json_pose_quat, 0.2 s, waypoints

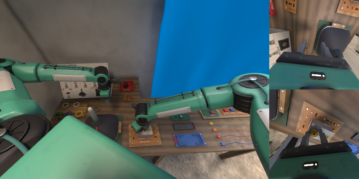R 365 120 97, 0 0 -100, 91 -41 0, 36. L 414 381 188, 0 1 -100, -86 -51 -1, 52. Base. Camera 125 40 729, 61 31 -73, 46 -89 0
{"right": {"position": [0.365, 0.120, 0.097], "rotation": [0.001, 0.839, 0.544, 0.001], "gripper": 0.036}, "left": {"position": [0.414, 0.381, 0.188], "rotation": [0.003, -0.868, 0.497, 0.001], "gripper": 0.052}, "base": [0.000, 0.000, 0.000]}

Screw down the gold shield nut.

{"right": {"rotation": [0.001, 0.743, 0.669, 0.000], "gripper": 0.000}, "left": {"position": [0.414, 0.382, 0.188]}}
